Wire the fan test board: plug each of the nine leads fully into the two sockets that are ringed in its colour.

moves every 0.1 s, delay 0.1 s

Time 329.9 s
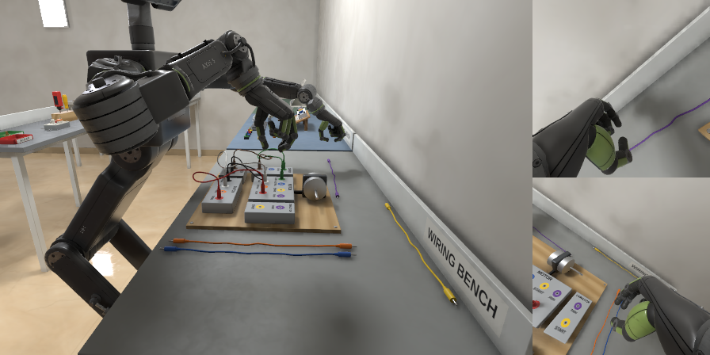C519 R507545435494599509600507496021t515528624i523565626m506565625r490541566l479539559e450518367 L570579584501600501401501510010t517471606i518435608m506457574r490460566l478461560e475517611

R488497464496501498500 L503523547500500501500l501500500
R486497465496501497500 L503525543499501501500
R485498466496501497500 L503526534
R485499469497501498500 L502525526
R487499477498500499500 L501519514
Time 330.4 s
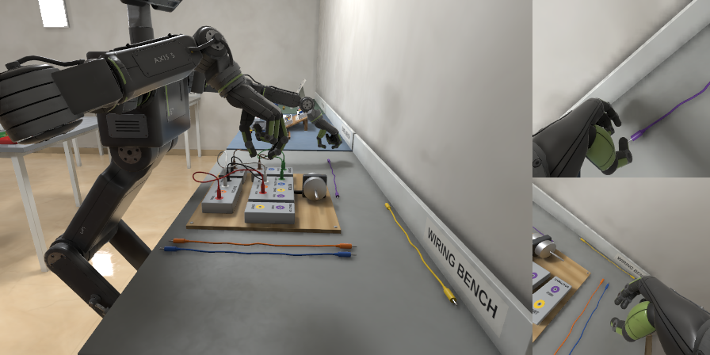C519 R500544415499600502600501494022t515528624i523565626m506566625r490541566l479539559e426513361 L572593607500600500401500511011t517472607i518435608m506457574r490460567l479461560e475524611

R491499485498500499500 L500512506
R496499493
L499500500
R499499500 L499499500
hold
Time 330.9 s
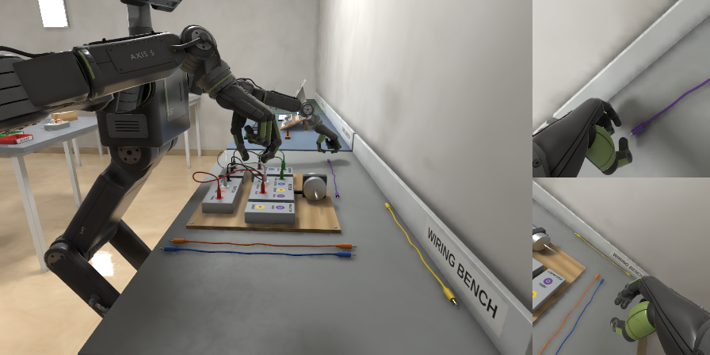C519 R497544410500600500600500494022t515528624i523565626m506566625r490541566l479539559e416510361 L572597609500600500401500511011t517472607i518435608m506457574r490460567l479461560e476528608

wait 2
R499500499 L499498500
L499497499
hold
R499499499
L499499500
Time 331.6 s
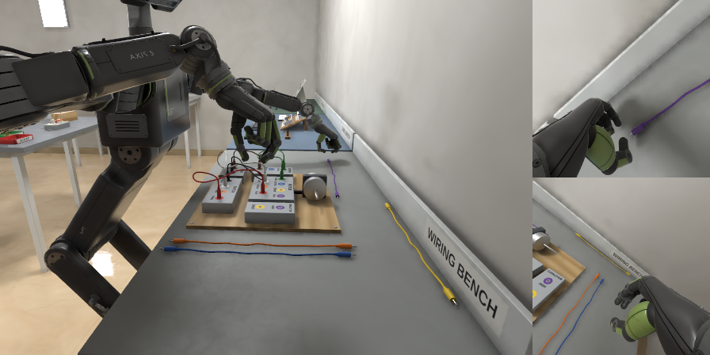C519 R497544410500600500600500494022t515528624i523565626m506566625r490541566l479539559e416510361 L572597609500600500401500511011t517472607i518435608m506457574r490460567l479461560e476527609

hold
L499500499
L499502498
L500506496500499500500
L500510494499498500500
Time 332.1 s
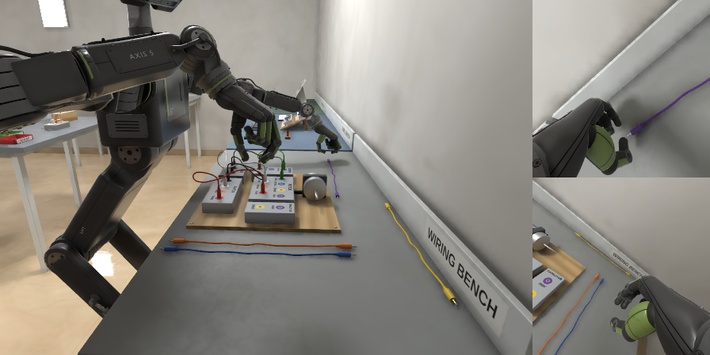C519 R497544409500600500600500494022t515528624i523565626m506566625r490541566l479539559e416510361 L572598609500600500401500511011t517472607i518435608m506457574r490460567l479461560e476528608

L500512493500498500500
L500512494500498500500
L499511495
L499510498
L499507499
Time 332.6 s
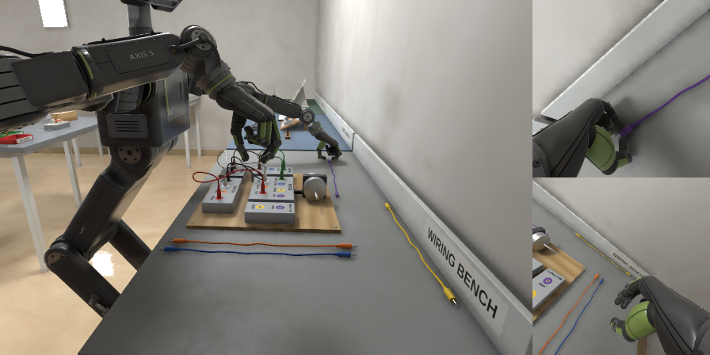C519 R497544409500600500600500494022t515528624i523565626m506566625r490541566l479539559e416510361 L572605606500600500400500508011t517472607i518435608m506457574r490460567l479461560e478531606

L499504499
hold
hold
Lt500495500i500505500
hold
L499501500
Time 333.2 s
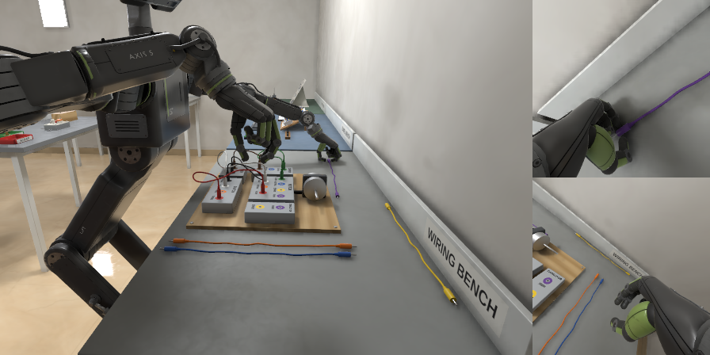C519 R497544409500600500600500494022t515528624i523565626m506566625r490541566l479539559e416510361 L572606606500600499400500508010t517471606i518436607m506457574r490460567l479461560e478532606

Li500504500
Lt500499500i500504500
Lt500502500i500504500
Lt500504500i500504500
Lt500499499i500501499r500500499
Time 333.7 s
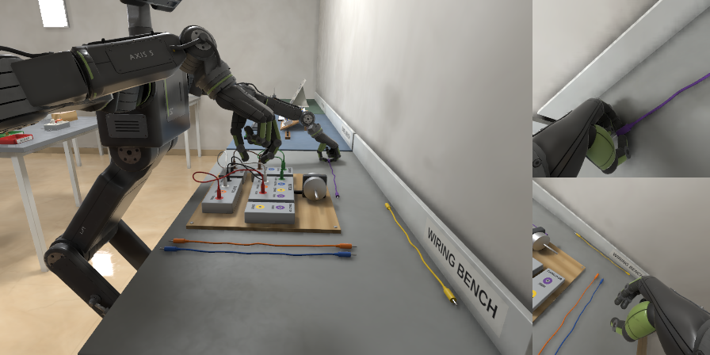C519 R497544409500600500600500494022t515528624i523565626m506566625r490541566l479539559e416510361 L573606606500600499400500508003t517467606i518442607m506457574r490460567l479461560e478532605

Lt501494498i501504498m500500498r500500497l500500498
Lt501489496i501507496m500500497
L498499500m500500497r500500497l501500497
L499498500t501491496i502508496m500500497r500500497
R498500500501500500500 L499495500m500500497r500500497l501500497
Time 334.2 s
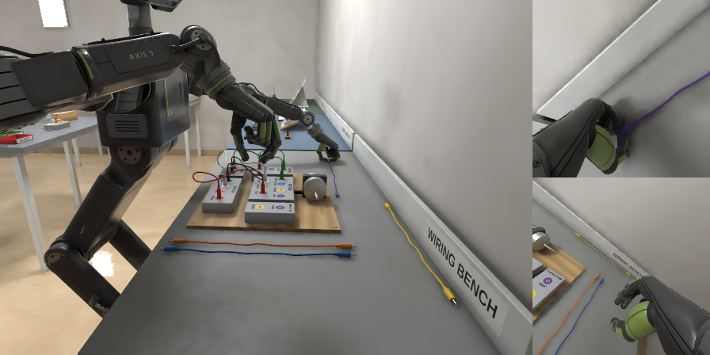C519 R497544409500600500600500494022t515528624i523565626m506566625r490541566l479539559e416510361 L572607606500600500400500508000t517465605i519443606m506457571r490460563l479461557e478532606

R497500498502499500500 L499491499i502509496m500500497r500500497
R493502496503498500500 L499486497m500500497r500500497l500500498e498489504
R489504493505497500500 L499481494500500499500m500500497l500500498
R485506490508495500500 L498476490m500500497r500499497l500500498
R482508487511494500500 L497474486500500498500
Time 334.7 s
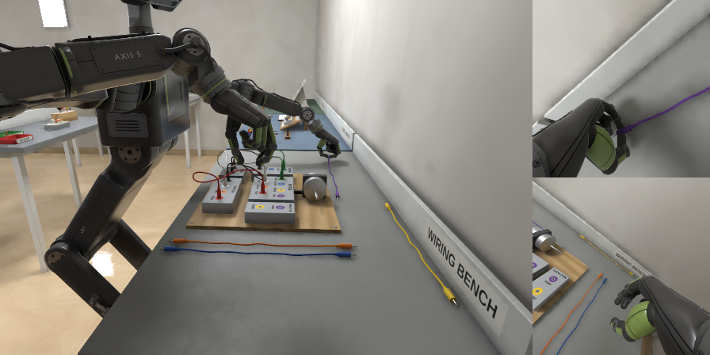C519 R494545408499600506600501498022t515528624i523565626m506566625r490541566l479539559e408507361 L572600604501600500400501508000t517465605i520444607m506457566r490460559l479460554e477528608

R479509485513493500500 L497470481m500499498r500499498l500499498
R478509484513493500500 L496467477500500498500
R478510483514492500500e469498512 L496464472500500497500
R478511483514492500500e474504510 L496463468499500496500m500499498r499499499l500499499
R478510484514492500500e479508508 L495463464499500496500
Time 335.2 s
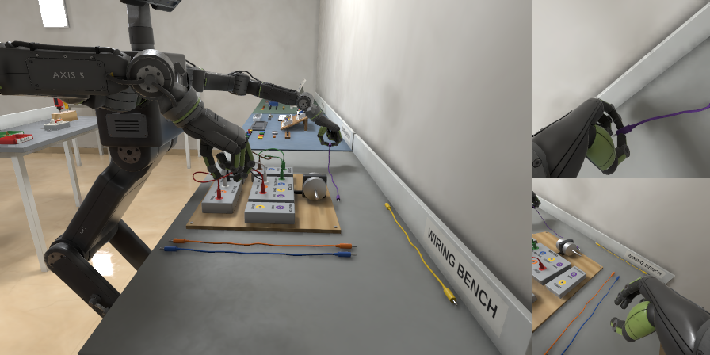C519 R483551400496595530599500511022t515528624i523565626m506566625r490541566l479539559e387501368 L571583592506600500400506508000t517465605i520444607m506456564r490459557l479459552e473520613

R478510485513492500500 L495463461499499497500
R480509487512493499500 L494465459500499497500t502492496r500498499l500499500
R484507489510494499500 L495466458500500496500
R488506492508495500500 L495466458499500496500e509488494
R492504495505497501500 L495466458499500496500
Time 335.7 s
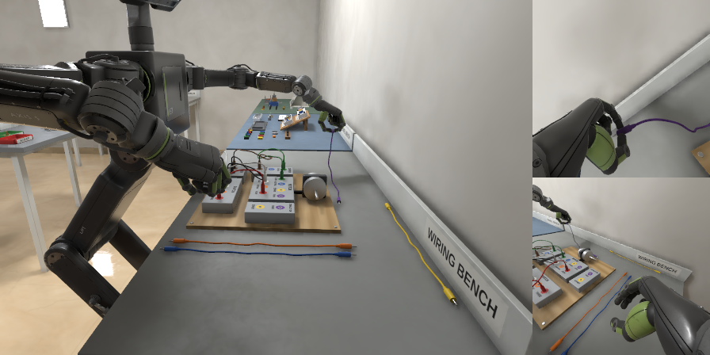C519 R473556393493586550597495522022t515528624i523565626m506566625r490541566l479539559e379506371 L569564570513599499401513507000t518465605i520444607m506455562r490457556l478458551e473515613

R495502498502498500500 L494467458500500496500
R498500500501499500500 L494468459500500497500
R499499500 L495466459499500497500
L495465460499500496500
L494464461500500496500e515484484
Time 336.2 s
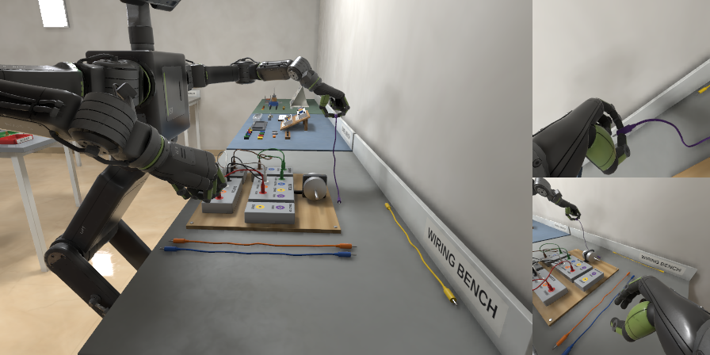C519 R471557392491584553597495525022t515528624i523565626m506566625r490541566l479539559e379507371 L566546547520598498402520506000t518465605i520444607m506455562r490457556l478458551e480509607

L495462464500500496500e515481482
L496460467499500497500e514481481
L496460472499500498500e512481481
L496457477500500497500
L496455482
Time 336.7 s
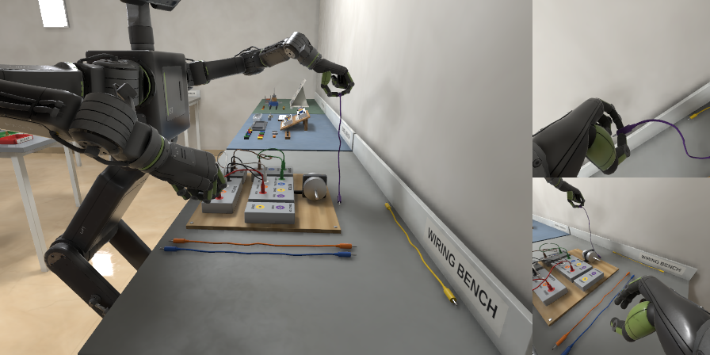C519 R471557392491584553597495525022t515528624i523565626m506566625r490541566l479539559e379507371 L565525528526596498404526506000t518465605i520444607m506455562r490457556l478458551e488499597

L497454486500500498500
L498453491
L498451495e500476487
L498450497e498474487
L498452498499500499500
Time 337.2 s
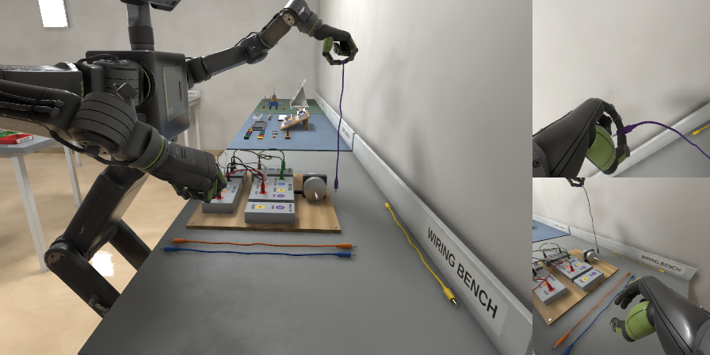C519 R471557392491584553597495525022t515528624i523565626m506566625r490541566l479539559e379507371 L564499522529596498404529506000t518465605i520444607m506455562r490457556l478458551e491488588

L497455496499501498500
L495460492499503498500
L492464488498504498500
L490470482497506497500
L487476477496508496500
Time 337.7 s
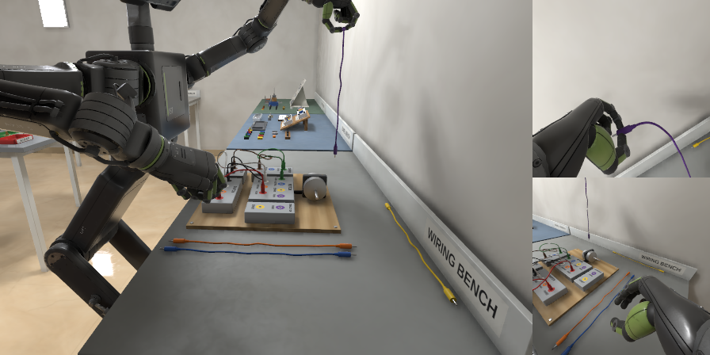C519 R471557392491584553597495525022t515528624i523565626m506566625r490541566l479539559e379507371 L562477516531595494406532510000t518465605i520444607m506455562r490457556l478458551e490477581

L485481472496509495500e499492493
L483486466495510494500e500495493
L480491461494512494500t502492497i500509495e503500493
L478496457494514493500e505504493
L478499455493514493500
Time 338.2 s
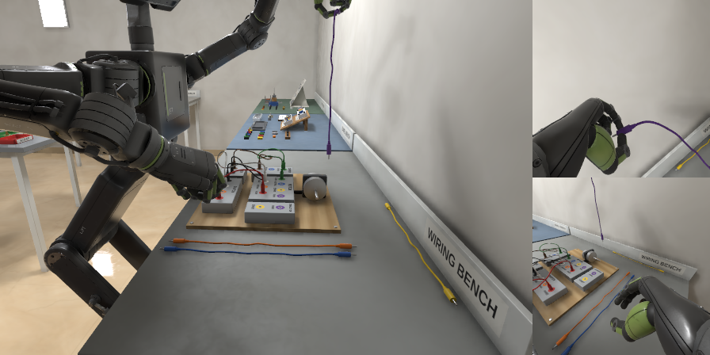C519 R471557392491584553597495525022t515528624i523565626m506566625r490541566l479539559e379507371 L553470497538590479413543525000t518465606i519444607m506455562r490457556l478458551e490474577

L478500455493514493500
L478499454493515493500
L478499454493515493500
L478500454493514493500e508506483
L478500455493514493500e508506481
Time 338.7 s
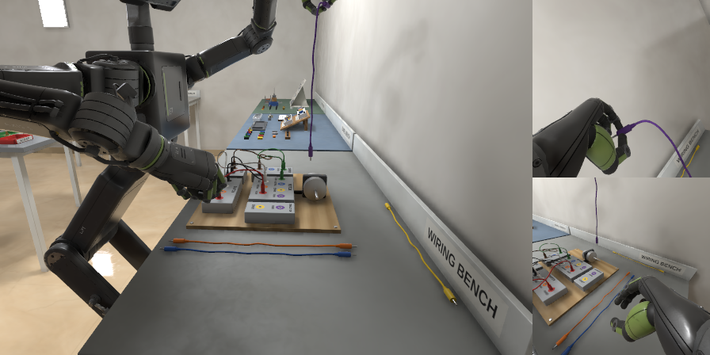C519 R471557392491584553597495525022t515528624i523565626m506566625r490541566l479539559e379507371 L541469470541581458429557540001t518465606i519444607m506455562r490457556l478458551e495479570

L478499455493515493500e509509479
L478499454493515493500e509510476
L479499454493514493500e508511473
L479500454493514493500e508513471
L479500454493515493500e507513469
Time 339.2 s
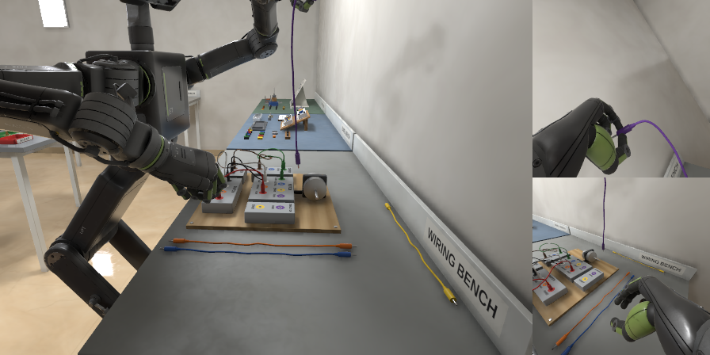C519 R471557392491584553597495525022t515528624i523565626m506566625r490541566l479539559e379507371 L530469443537569438450571549001t518465606i519444607m506455562r490457556l478458551e499483558

L479499455493515492500e505513468
L479500455493514493500e503514466
L479500455492514493500e501512464
L481502457493513493500e498506466
L483506462494512494500e496502471
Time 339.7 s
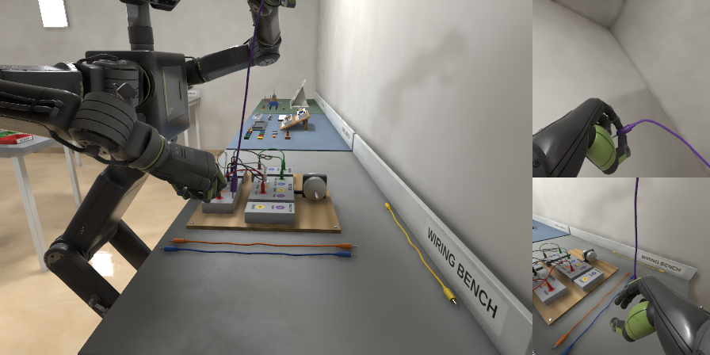C519 R471557392491584553597495525022t515528624i523565626m506566625r490541566l479539559e379507371 L518469416526556421474583550001t518465606i519444607m506455562r490457556l478458551e501489540

L484511467495510495500e495503474
L486516472495509495500e497510475
L489521477496508496500e499518478
L492525482497506497500e500525481
L494530488498504498500e501532485
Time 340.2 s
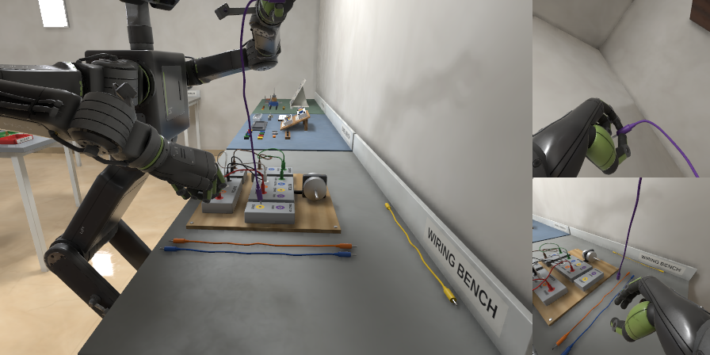C519 R471557392491584553597495525022t515528624i523565626m506566625r490541566l479539559e379507371 L511478399516547413490588546001t518465606i519444607m506455562r490457556l478458551e500493527

L496535493498502499500e502537489
L497537497499501501500
L499538501500500502500
L500537504501500504500
L501534505501499506500e500522503
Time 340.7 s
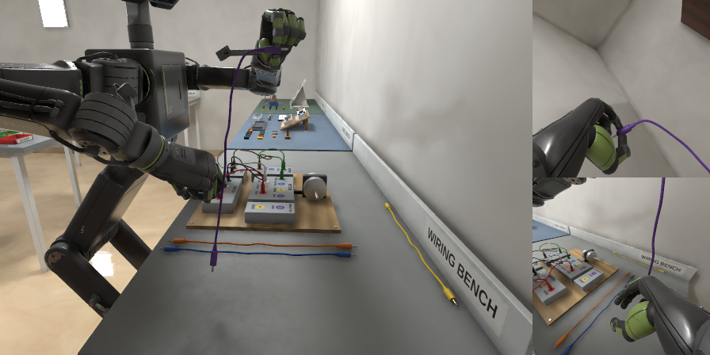C519 R471557392491584553597495525022t515528624i523565626m506566625r490541566l479539559e379506371 L509498396513546412491589545001t518465606i519444607m506455562r490457556l478458551e500512523

L501531506502499508500e500517505
L501528508503499509500e501511506
L501524509503498511500e502504507
L502522510504497514500e502502507
L503519510504497516500e502499507
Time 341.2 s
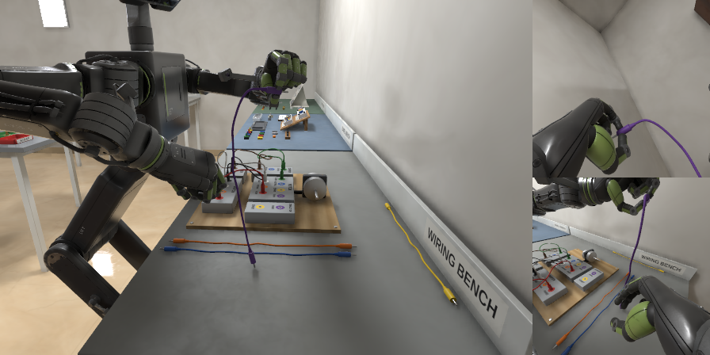C519 R471557392491584553597495525022t515528624i523565626m506566625r490541566l479539559e379507371 L510515400507552415474583549001t518465606i519444607m506455562r490457556l478458551e501522527

L502517511504497517500e502498507
L503516512505497517500
L502516512505498517500
L503516512505497518500
L502515512505497518500
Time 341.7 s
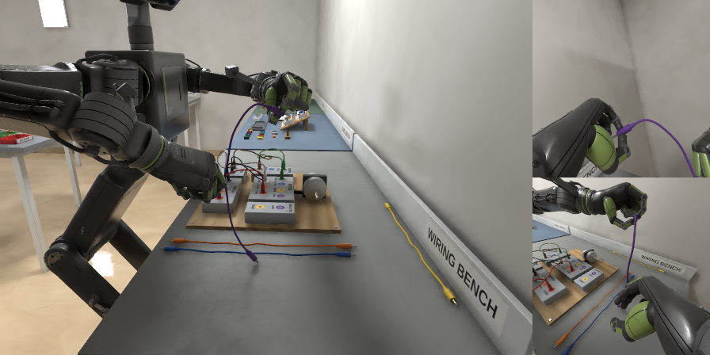C519 R471557392491584553597495525022t515528624i523565626m506566625r490541566l479539559e379507371 L511525405493559419447566553001t518465606i519444607m506455562r490457556l478458551e503521532

L502512509504498513500
L500505505502499506500
L499500502
hold
hold
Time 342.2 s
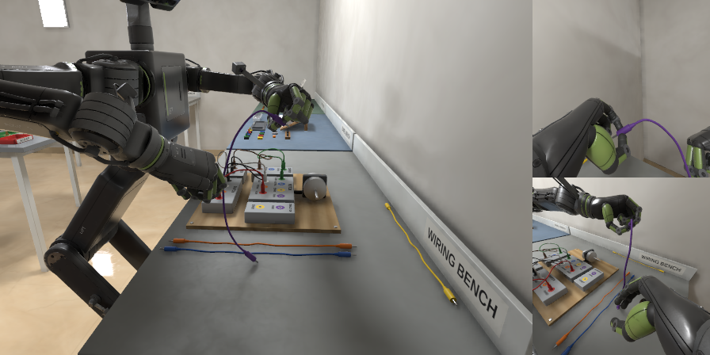C519 R471557392491584553597495525022t515528624i523565626m506566625r490541566l479539559e379507371 L512529408486561422435554554001t518465606i519444607m506455562r490457556l478458551e503519535

hold
hold
R500498502 L499498502
hold
R499499502 L500499502
hold
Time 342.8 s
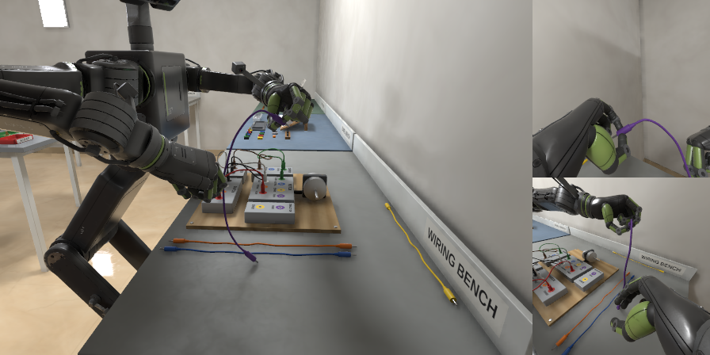C519 R471556392491584553597495525022t515528624i523565626m506566625r490541566l479539559e379507371 L512529408486561422435554554001t518465606i519444607m506455562r490457556l478458551e503519535

hold
L500506506501499508500
L502514511503497515500
L503516512505497518500
L503516512505497518500e502486505
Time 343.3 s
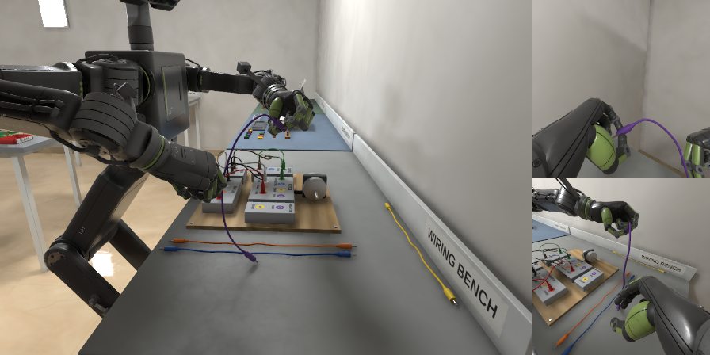C519 R471557393491584553597495525022t515528624i523565626m506566625r490541566l479539559e379507371 L512534411479561423427542554001t518465606i519444607m506455562r490457556l478458551e504519537

L503516512504497517500
R500498502 L503517512504497517500t500491496
R505496506 L503516512505497518500
R511495512 L503517512505497518500
R520492522 L503517512505498518500
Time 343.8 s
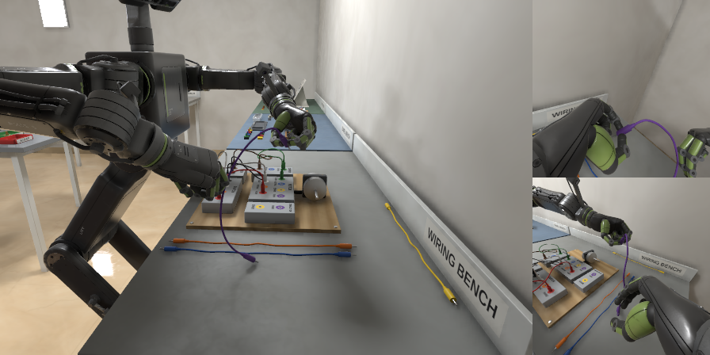C519 R473556394491584553597495524022t515528624i523565626m506566625r490541566l479539559e380507371 L514543417463558427415511551001t517465606i519444607m506455562r490457556l478458551e504514541

R528489530 L503517512505498517500
R531487534 L503517512505497517500
R532485536 L502517512505497518500
R532484537 L502516511504497517500e501508502
R533484537 L501514510503497515500
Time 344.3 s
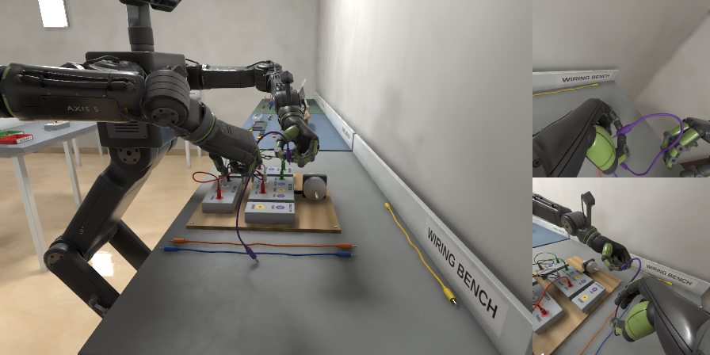C519 R487551409490584553597495525022t515528624i523565626m506565625r490541566l479539559e394507365 L515552423450550429414480547001t517465606i519444607m506455562r490457556l478458551e505511543

R533486536 L500513509504498513500
R534488535 L501511508503499511500
R536493529 L500508507502499509500
R536499522 L500506506502499507500
R530506511 L499503504501499505500t502489495
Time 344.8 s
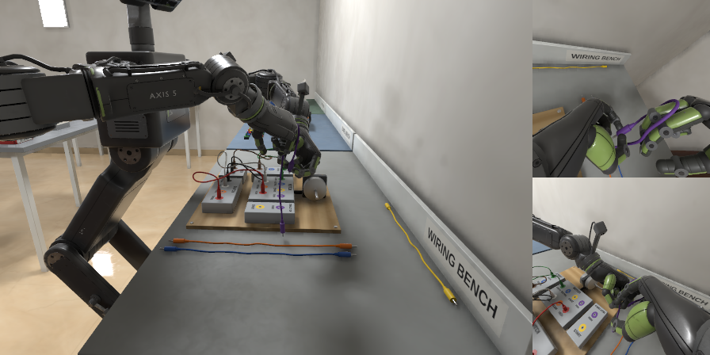C519 R508545428490584553597495525022t515528624i523565626m506565625r490541566l479539559e419512361 L516559427442541430420457541001t517465606i519444607m506455562r490457556l478458551e505518545

R522511500e520502501 L499502503501499503500
R512512492
R505511489i500501500r500499501
R501510491 L498499501500500500500
R501506494
